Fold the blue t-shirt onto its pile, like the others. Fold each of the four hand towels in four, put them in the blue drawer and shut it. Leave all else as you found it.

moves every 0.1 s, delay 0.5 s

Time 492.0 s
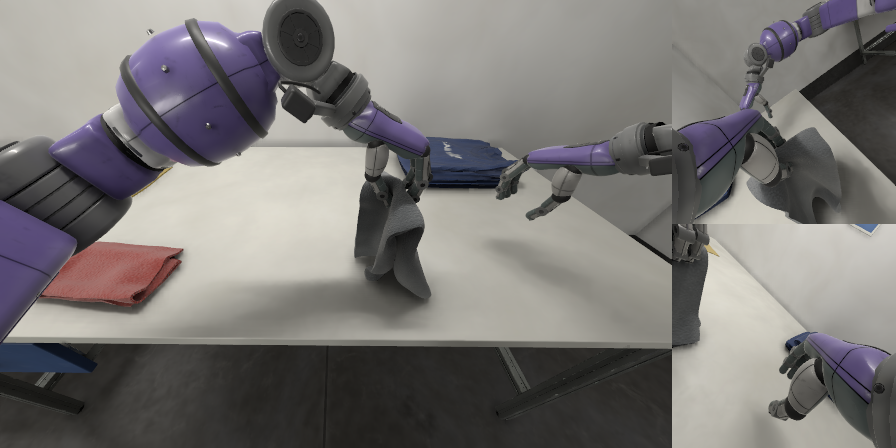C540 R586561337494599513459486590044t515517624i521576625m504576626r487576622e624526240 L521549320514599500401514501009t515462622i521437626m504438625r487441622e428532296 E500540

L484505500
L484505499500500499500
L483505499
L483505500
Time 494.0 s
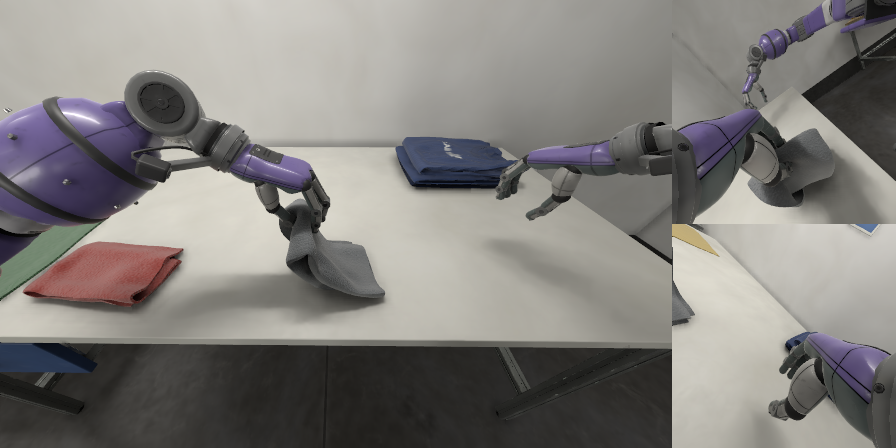C540 R586561337494599513459486590044t515517624i521576625m504576626r487576622e624526240 L487560320523597500403523500009t515461622i521437626m504437625r487441622e401544279 E500540

L483508500500500496500
L484509500500500496500
L483509500500500497500e491501488
L483509500500500497500
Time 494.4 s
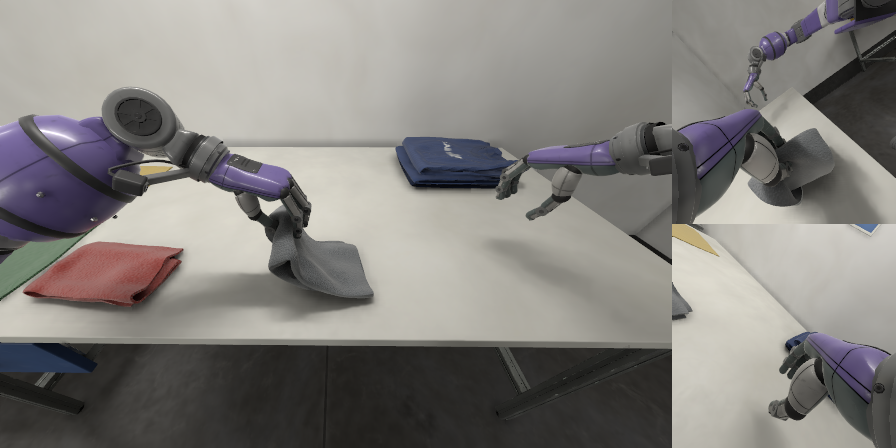C540 R586561337494599513459486590044t515517624i521576625m504576626r487576622e624526240 L479564320526597500403526501009t515461622i521437626m504437625r487441622e395547272 E500540

L483509500500500497500
L483509500499500497500
L484508500499500497500
L484509500500500496500
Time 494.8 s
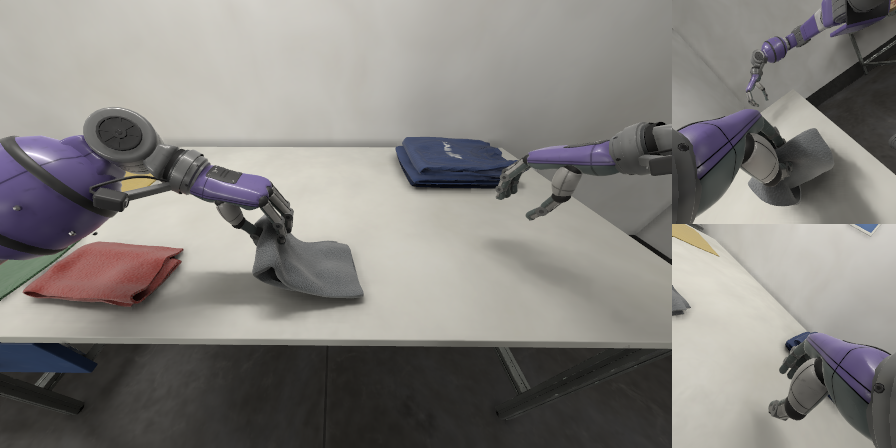C540 R586561337494599513459486590044t515517624i521576625m504576626r487576622e624526240 L472568320531595500405531501008t515461622i521437626m504437625r487440622e391548267 E500540

L484509500500500496500
L484509500500500496500
L485509500500500495500
L485509501500500495500
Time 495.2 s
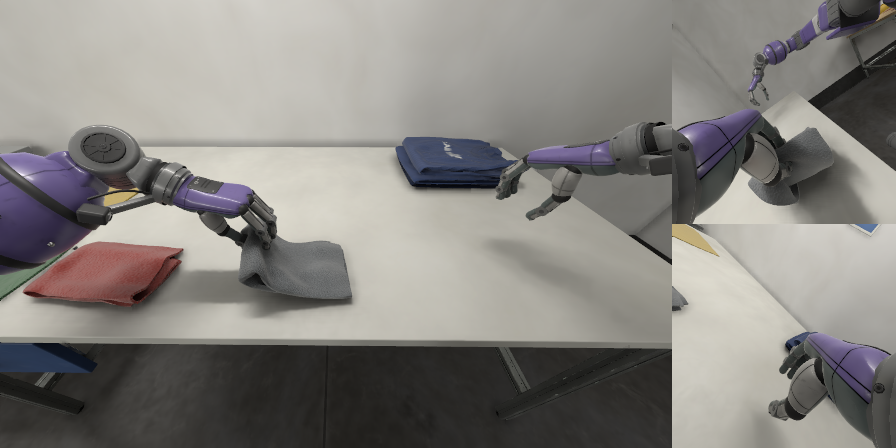C540 R586561337494599513459486590044t515517624i521576625m504576626r487576622e624526240 L464571320535594499406535500008t515460622i521437626m504437625r487440622e388550262 E500540

L484509500500500495500
L485509500500500495500
L485509500500500495500
L485509500500500496500
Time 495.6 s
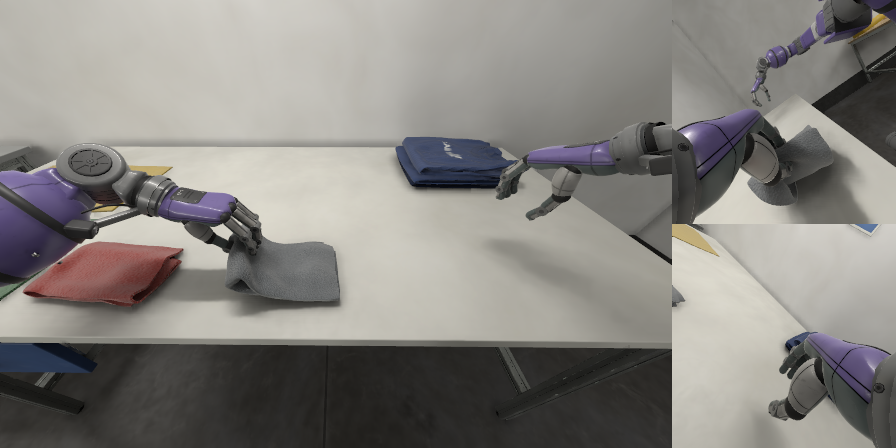C540 R586561337494599513459486590044t515517624i521576625m504576626r487576622e624526240 L458575320541591500409541501008t515460622i521437626m504437625r487440622e386552258 E500540

L486509500500500497500e497499495
L487508500500500497500
L488507500500499497500
L488508500
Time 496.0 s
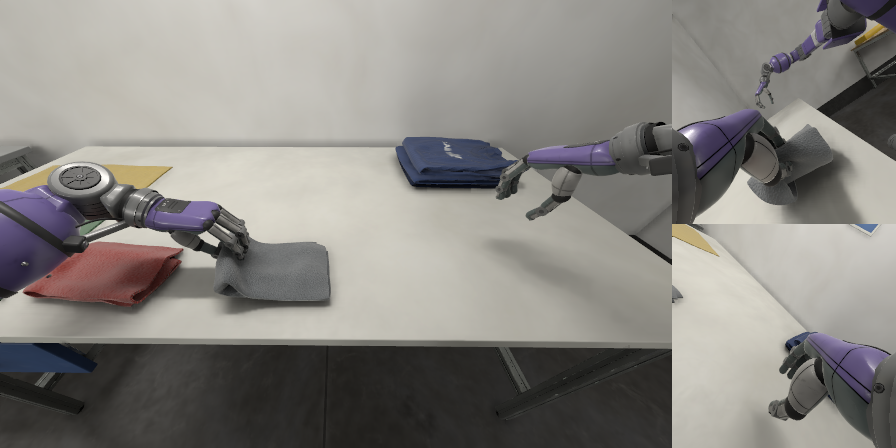C540 R586561337494599513459486590044t515517624i521576625m504576626r487576622e624526240 L452579320548588500412548501008t515460622i521437626m504437625r487440622e385553255 E500540

L488508500500500498500
L489507500500500497500
L493505500
hold
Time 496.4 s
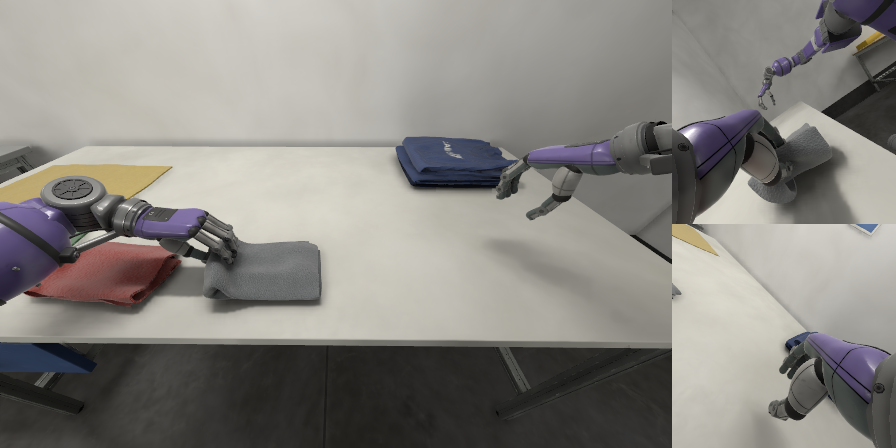C540 R586560337494599513459486590044t515517624i521576625m504576626r487576622e624526240 L446582320552586500414552500008t515460622i521437626m504437625r487440622e384553253 E500540

hold
hold
L500500500499500501500
L499500500t502486495
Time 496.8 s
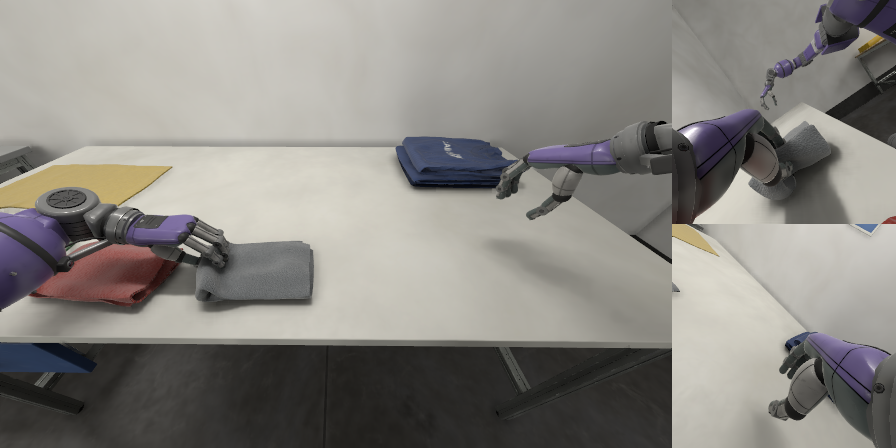C540 R586560337494599513459486590044t515517624i521576625m504576626r487576622e624526240 L442584320554584500416554500008t515460622i521437626m504437625r487440622e384554252 E500540

L499499500500501501500t502491497i500511496m500505498r500501499
L498499500t501503501i500504498m500501499r500497499
L498500500500500502500t500513503i500496500m500495500r501492499
L498500500t500511503i500499500m500498500r501495500
L499499500500500501500t499515501i500493500m501493500r501492500
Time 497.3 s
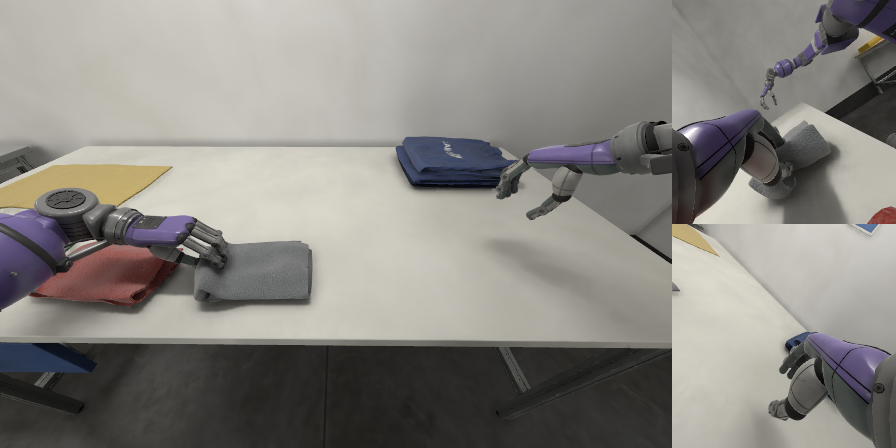C540 R586560337494599513459486590044t515517624i521576625m504576626r487576622e624526240 L442585320553585500415553500008t515460622i521437626m504437625r487440622e384554252 E500540

L499499500500500501500t499506500i500498500m500499500r500498500
L499499500500500502500t500507500i500494500m500494500r500494500
L498499500t500499500i500499500m500499500r500499500
L495499500500500501500t500505500i500494500m500493500r500493500
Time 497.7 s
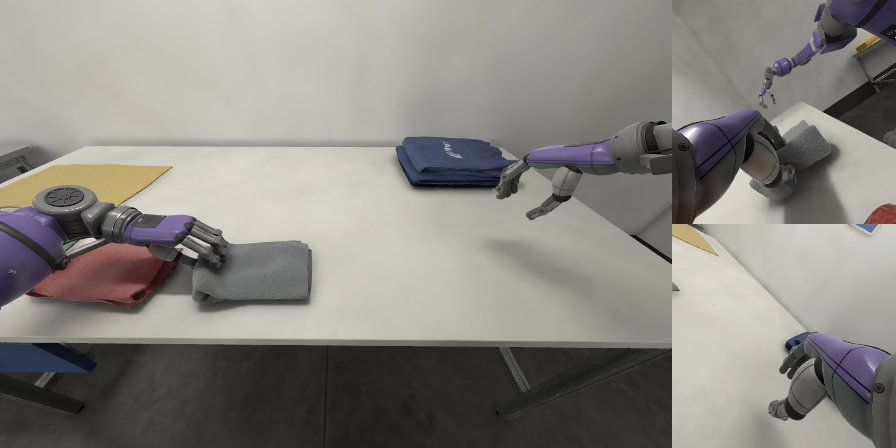C540 R586560337494599513459486590044t515517624i521576625m504576626r487576622e624526240 L441584320552586500414552500018t516468624i521435625m504435625r487435621e384554252 E500540

L492498500500500502500t500501500i500498500m500498500r500498500
L491497500500500502500t500507500i500493500m500493500r500493500
L490497500500500502500t500501500i500499500m500499500r500499500
L490497500500500502500t500506500i500494500m500494500r500494500
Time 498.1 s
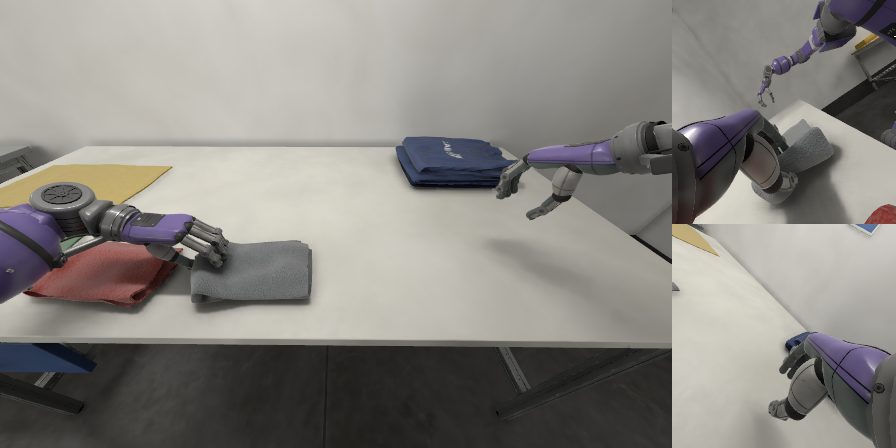C540 R586560337494599513459486590044t515517624i521576625m504576626r487576622e624526240 L440584320550587499413550500034t515478625i521429626m504429625r488429622e384553252 E500540

L491497500t500501500i500499500m500499500r500499500
L491497501500500502500t500506500i500494500m500494500r500494500
L491497500500500502500
L492493500500500503500
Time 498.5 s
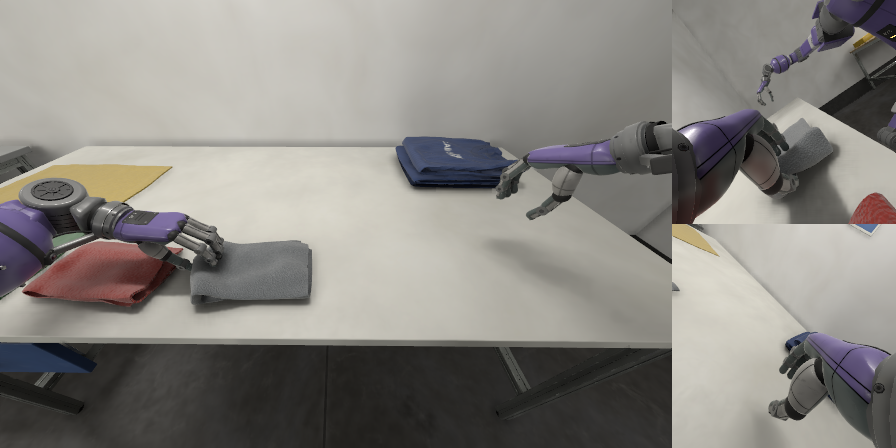C540 R586560337494599513459486590044t515517624i521576625m504576626r487576622e624526240 L436583320548588499412548500043t515482625i521424626m504424625r488423622e383552252 E500540

L493488501500500503500
L493486501500500504500
L492486501500500504500
L493486501500500504500
